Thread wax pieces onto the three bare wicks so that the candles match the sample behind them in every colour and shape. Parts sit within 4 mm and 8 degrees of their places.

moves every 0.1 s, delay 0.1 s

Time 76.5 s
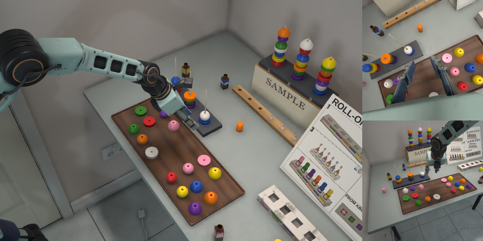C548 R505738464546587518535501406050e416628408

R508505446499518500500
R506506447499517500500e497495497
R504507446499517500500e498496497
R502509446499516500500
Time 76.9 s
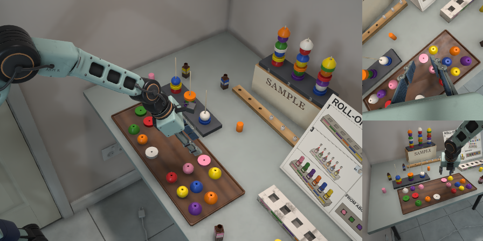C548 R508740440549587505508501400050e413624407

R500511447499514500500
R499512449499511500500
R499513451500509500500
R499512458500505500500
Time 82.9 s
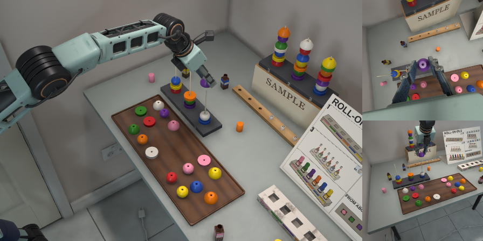C548 R519712487542587528555500416038e424640411

hold
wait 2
R501507500
R502514500
R501517500
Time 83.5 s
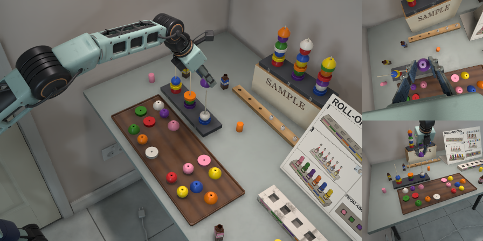C548 R519713487542587528555500416038e424641411

R500514500
R500511499
R500510499
R500513499
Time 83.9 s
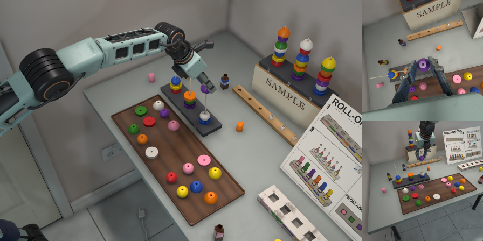C548 R519719488542587528555501416038e425643411

R500518500
R500528501
R499536501
R499539500
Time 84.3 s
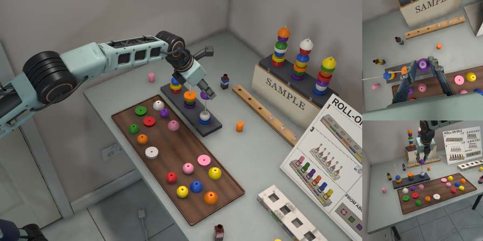C548 R519728487542587528554500416038e426646412

R500534500
R499528500e506515501
R499522500
R500515500
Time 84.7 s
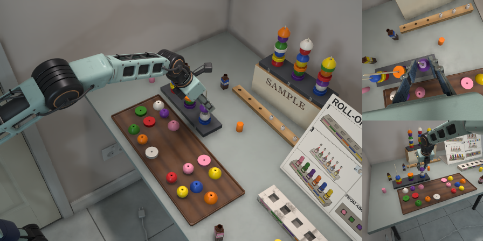C548 R519743487542587527554500416038e429652413

R500508500500500500514
hold
R500501500
hold
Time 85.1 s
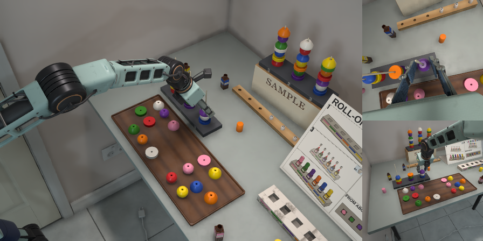C548 R519747487542587528554500416050e429655414

hold
hold
R499491500
R499481500
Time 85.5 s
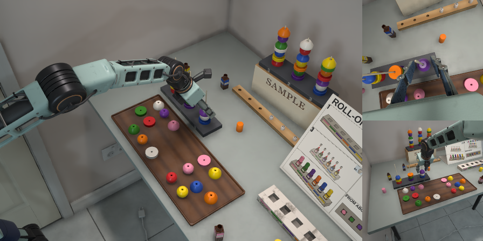C548 R519747487542587527554500416052e429655414

R495476497
R490478492
R479484483
R468492474
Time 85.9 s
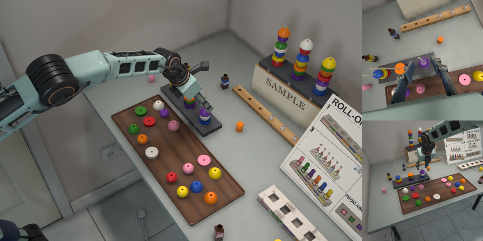C548 R516738485542586528554500416052e427647411

R461499469
R459504468
R458509467
R459513469
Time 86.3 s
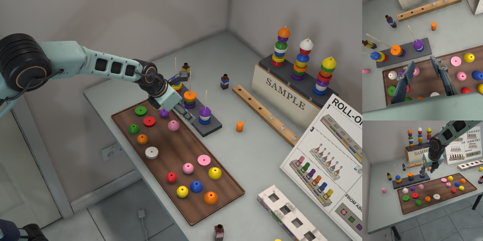C548 R499738472543586528554500416052e418628405

R460517470
R463519472
R469518476
R475516481
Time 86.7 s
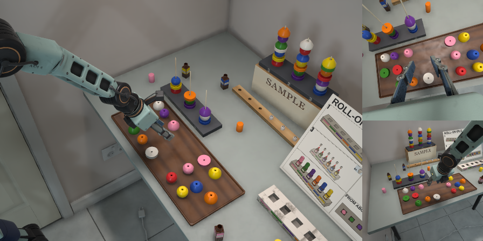C548 R482745459543586528554500416052e408618405

R482513486
R488509490
R492507493
R494505496
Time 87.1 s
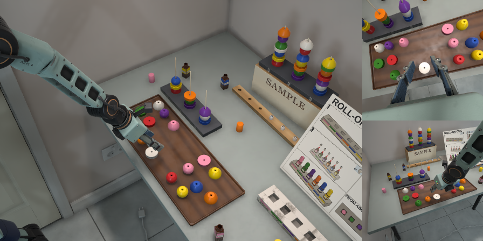C548 R475750453542586528554500416052e404617409

hold
R499501499
hold
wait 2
R499504501
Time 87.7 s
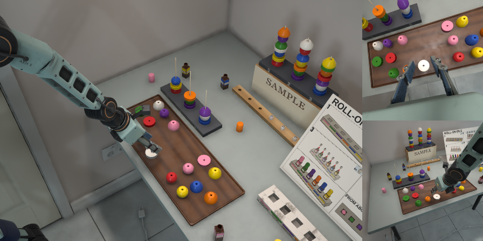C548 R474751452542587527554500416052e403617410

R499509502
R499515502
R499518501
R499517500
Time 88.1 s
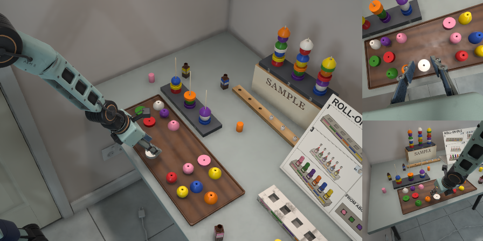C548 R473756453542587527554500416052e404619413

R500514500
R500509499
R500506500
hold
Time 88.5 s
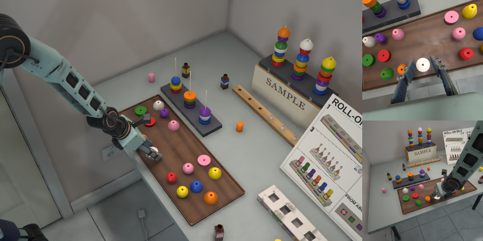C548 R473761453542587527554500416052e406624417

hold
R500500500499500500486
hold
hold
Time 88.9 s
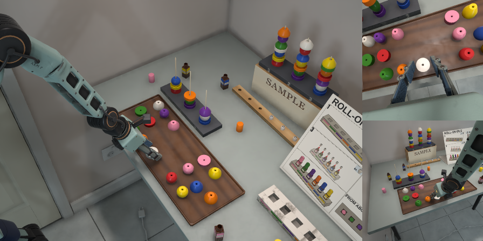C548 R473762453542587527554500416047e406624418

hold
R500498500
R500491500
R500482501
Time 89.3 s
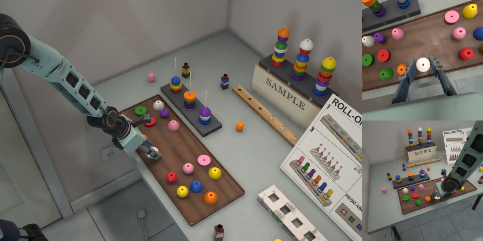C548 R473761453542587527554499416043e405624418

R501474504
R502471510
R506469523500499500500
R510469536500498500500
